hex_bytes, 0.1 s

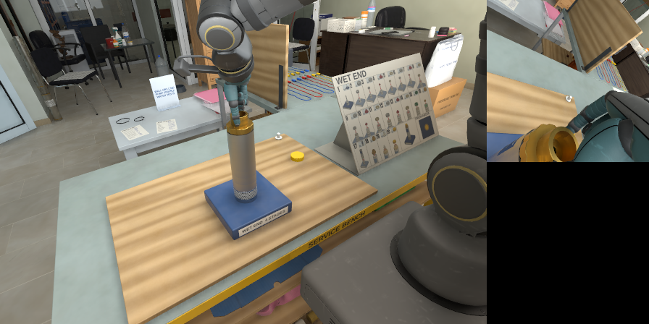R -25 222 505, 0 100 -2, 18 2 98, 18, tips 13 19 104, 13 63 105, 6 38 53. Base. Camera 1273, -4 56 83, 100 7 0

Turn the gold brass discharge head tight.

7FA8048098027F1AA4F43800800800800800800800800800800800800
